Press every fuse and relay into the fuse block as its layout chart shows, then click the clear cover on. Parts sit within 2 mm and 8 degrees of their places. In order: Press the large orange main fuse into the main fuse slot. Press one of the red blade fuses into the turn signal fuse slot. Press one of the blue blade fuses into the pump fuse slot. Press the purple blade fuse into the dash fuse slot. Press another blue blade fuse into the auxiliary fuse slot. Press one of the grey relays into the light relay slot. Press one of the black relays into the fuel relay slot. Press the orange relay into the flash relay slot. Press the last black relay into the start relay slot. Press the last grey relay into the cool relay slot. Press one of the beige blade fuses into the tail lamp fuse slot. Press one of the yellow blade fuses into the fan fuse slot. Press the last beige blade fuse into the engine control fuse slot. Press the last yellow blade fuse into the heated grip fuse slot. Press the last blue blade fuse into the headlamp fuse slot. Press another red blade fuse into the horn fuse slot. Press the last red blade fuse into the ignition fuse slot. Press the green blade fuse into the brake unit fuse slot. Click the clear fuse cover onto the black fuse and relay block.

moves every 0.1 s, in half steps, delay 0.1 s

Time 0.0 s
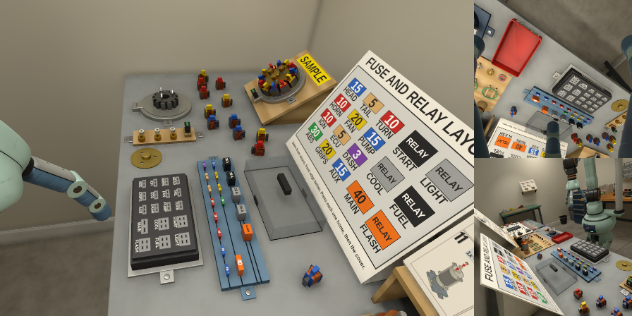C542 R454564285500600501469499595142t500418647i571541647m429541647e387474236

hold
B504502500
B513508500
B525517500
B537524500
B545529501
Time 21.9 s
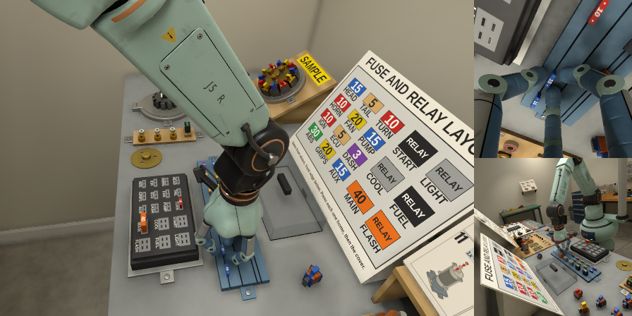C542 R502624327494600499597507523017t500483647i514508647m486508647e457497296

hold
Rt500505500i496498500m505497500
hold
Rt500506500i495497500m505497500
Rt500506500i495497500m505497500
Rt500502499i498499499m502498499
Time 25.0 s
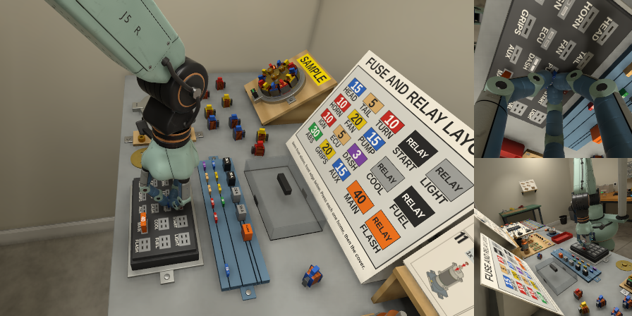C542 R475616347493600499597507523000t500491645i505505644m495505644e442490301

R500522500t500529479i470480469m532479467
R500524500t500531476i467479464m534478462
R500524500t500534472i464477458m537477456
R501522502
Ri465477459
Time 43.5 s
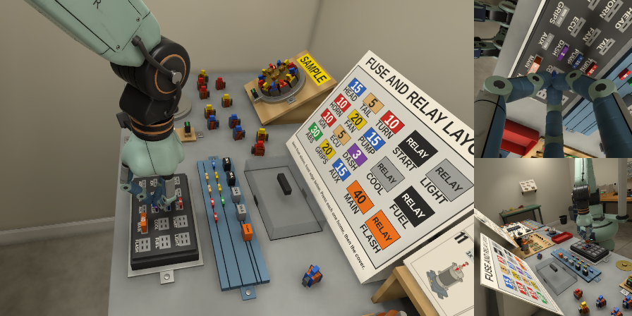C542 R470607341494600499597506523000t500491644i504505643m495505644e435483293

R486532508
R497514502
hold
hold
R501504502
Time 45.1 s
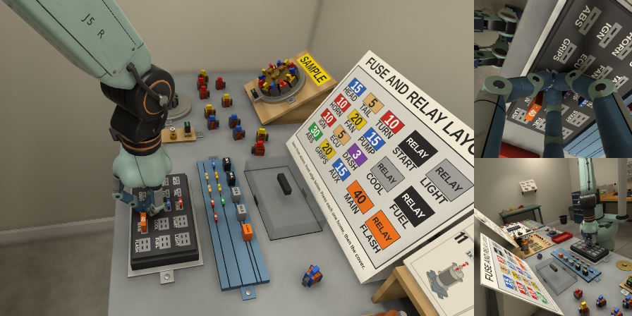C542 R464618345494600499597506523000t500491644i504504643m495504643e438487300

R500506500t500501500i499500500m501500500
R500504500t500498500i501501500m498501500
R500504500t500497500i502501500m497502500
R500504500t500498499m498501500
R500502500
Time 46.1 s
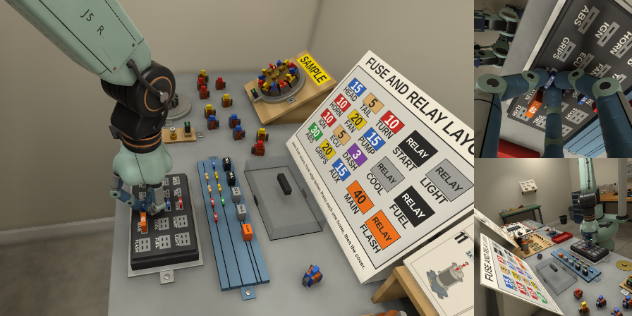C542 R464616345493600499597507523006t500486644i507506644m492506644e438487299

R500476500t500500501i503501501m497501501
R500488500t500498502i506502502m495502502
R500496500t500497502i507503502m494502502
Rm495502502
Rt500498501i504501501
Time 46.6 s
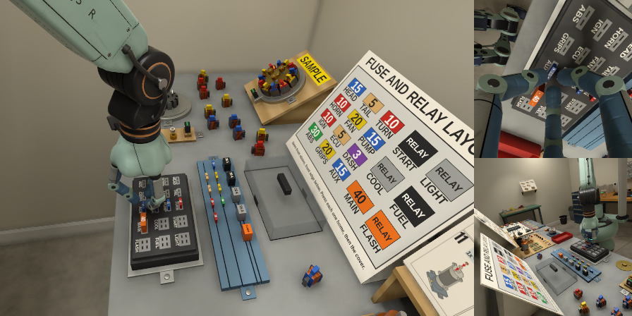C542 R464612345493600499597507523014t500484646i513508645m487508646e435485296

Rt500503501i498498501m503498501
R500502500i498498501
R500504500t500505500i497498501
Rt500505500i496498500m505497500
R500502500t500505500i495497500m505497500
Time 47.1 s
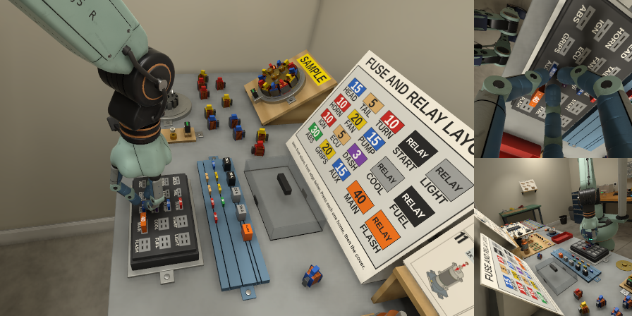C542 R464613345493600499597507523010t500488647i512507647m489506647e436485297

R500504500t500505500i495497500m505497500
Rt500505500i495497500m505497500
R500502500t500505500i495497500
R500504500t500504498i495497497m505497497
R500510500t500506497i493496496m507495496
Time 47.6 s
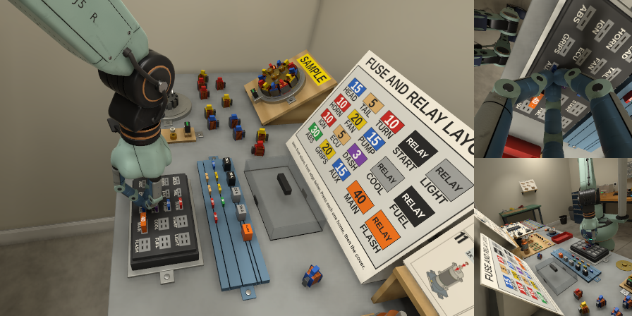C542 R464613345493600499597507523000t500493648i507504648m493504648e436485297

R500516500
R498520501m507496497
R497522499
R497520499
Rm506498497
Rt500506497
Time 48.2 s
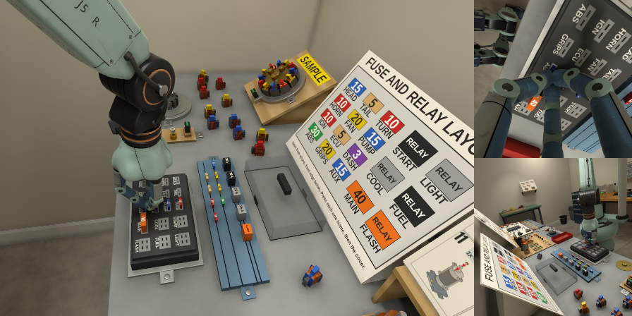C542 R464614345494600499597506523000t500492648i507503646m494502647e437486298

hold
R497516499t500505497i495498498m506498498
R497502499t500499499i501501500m500502500
R503488501t500487500i512508501m488508501
R533482512499500498500t500479499i518511500m481512500
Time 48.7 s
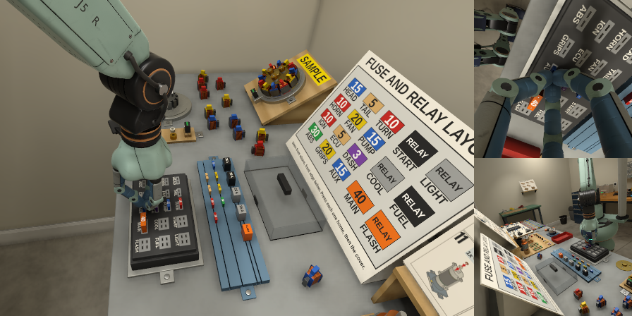C542 R464614345493600499597507523001t500491647i508504647m493504647e436486297

R569486524501500497500t500481500i517511500m482510500
R593494532501500497500m488507500
R602498536501500494500
R605500536
R602502536501502494500
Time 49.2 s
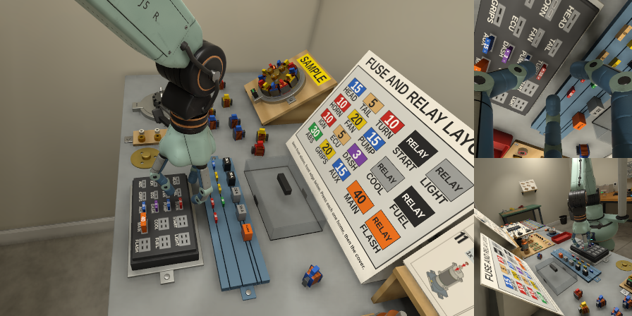C542 R485611352496600500597504523043t500471647i525515647m475515647e443491301

R596506534501500494500
R587508531501500494500
R571512524501500494500
R548514517
R525510510
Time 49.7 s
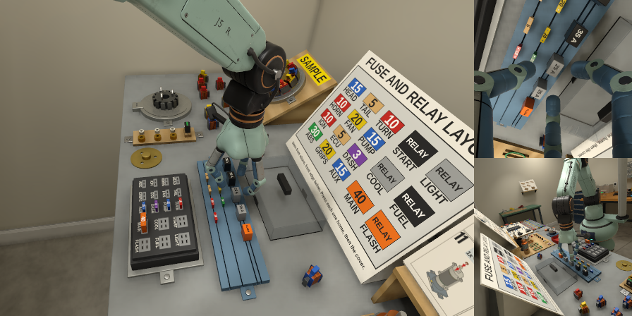C542 R508614360499600500597501522043t500471647i526515647m474515647e455503308

hold
hold
hold
hold
R502518499
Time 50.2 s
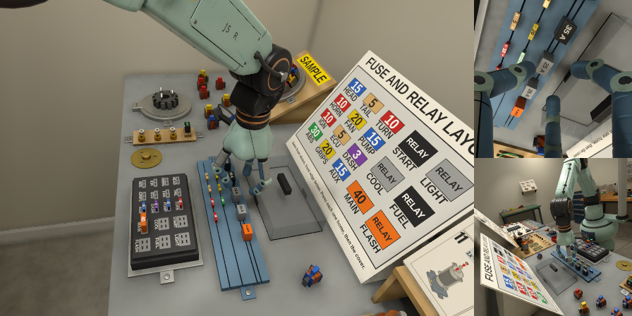C542 R510614361500600500597500522043t500471647i526515647m474515647e457505310

R501536497500502500500
R502534499
R500522500
hold
R500502500
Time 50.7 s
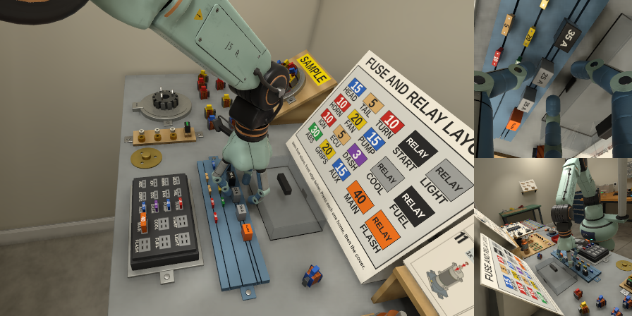C542 R510621361500600500598500522043t500471647i526515647m474515647e459508311

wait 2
Rt500506500i496497500m505497500
hold
Rt500506500i496497500
Rt500506500i495497500m505497500
Rt500506500i495498500m505497500
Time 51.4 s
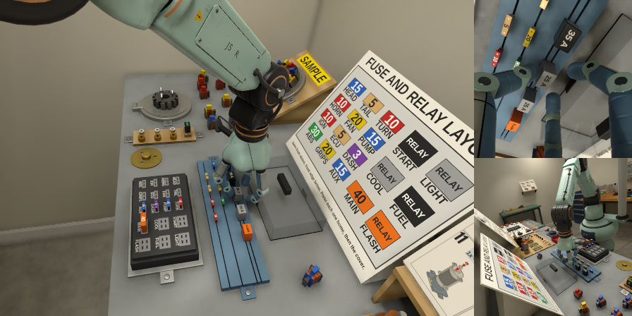C542 R510621361500600500598500522034t500476647i522513647m478513647e459508311

Rt500503500i495498500m505497500
Rt500500499i495497500m505497500
Ri496497500m505497500
Ri495497500m505497500
Ri495497500m505497500
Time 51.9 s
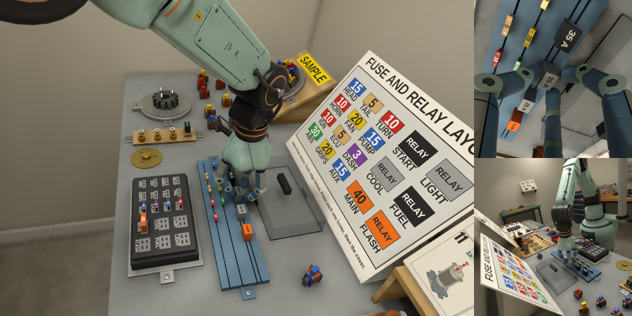C542 R510621361500600500598500522022t500478647i516509647m485509647e459508311

Ri495497500m501499500
Ri495497500
Rt500508497i491494495m511494494
Rt500524488i474484479m529483478
Rt500536476i463478460m540477460
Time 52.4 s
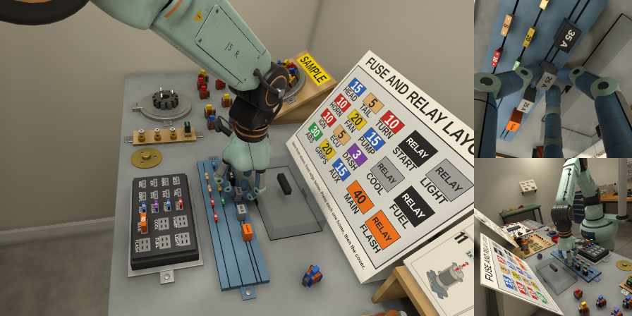C542 R510621361500600500598500522016t500478647i510506647m489507647e459508311

Rt500539472i463477457m536477458
R503490501i464478457m535478458
R503474501t500538473i464478458
R493464488
R475466466t500537474
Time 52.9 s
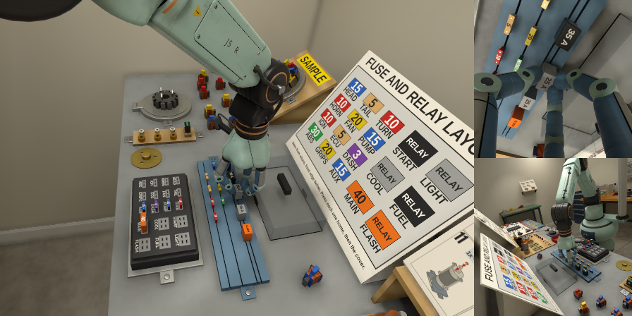C542 R510619361500600500598500522006t500480645i506505644m496505643e458507310

R459472448501500497500
R448478435
R445484430
R444488429500498500500
R445492430
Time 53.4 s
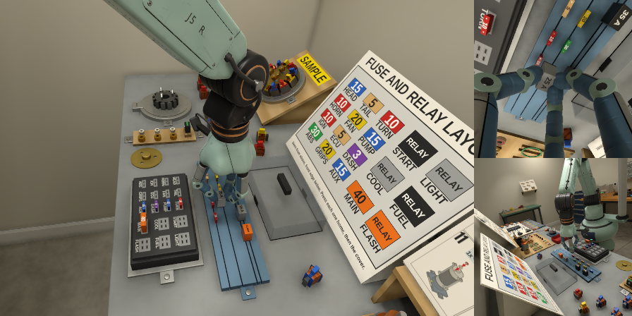C542 R501612349502600501598498522006t500480645i506505644m496505643e449493300

R448494435499500498500
R455500443
R467506457
R481508477
R492506491
